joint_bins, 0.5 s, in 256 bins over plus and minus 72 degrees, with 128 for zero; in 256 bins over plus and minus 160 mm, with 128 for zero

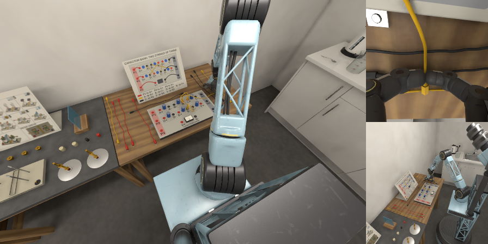R joints 30 40 -3 106 -10 24 -28, 626 -405 14, 9 -19 -98, 99 9 7, 0, tips 0 -13 157, 30 112 167, 0 6 160, -30 112 167. Torso joints 510. Base. Camera 5 172 789, 51 -24 -83, -43 -90 0

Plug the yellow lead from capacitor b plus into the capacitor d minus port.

128 122 129 128 129 134 127 0 128 122 132 128 119 133 128 137 136 128 119 133 128 128 128 128
